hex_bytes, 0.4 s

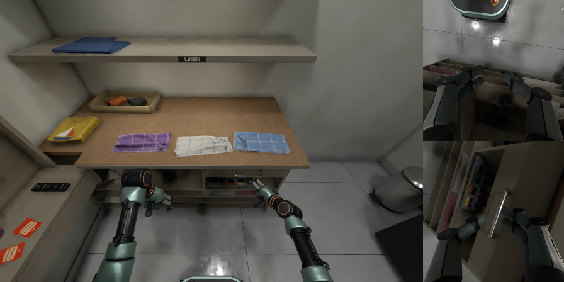R 213 745 415, -35 55 76, -36 -83 43, 27, tips 0 -23 145, 12 22 146, -12 22 147. L -214 694 286, 14 99 1, -99 14 -8, 34, tips 0 26 145, 12 -25 147, -12 -25 147. Base. Head 0 45. Camera 1430, 0 71 71, 100 0 0

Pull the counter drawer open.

70484A9755F36D3A36C7D800800800800800800800800800800800800800800800BA4800800800800800800800800800800800800800800
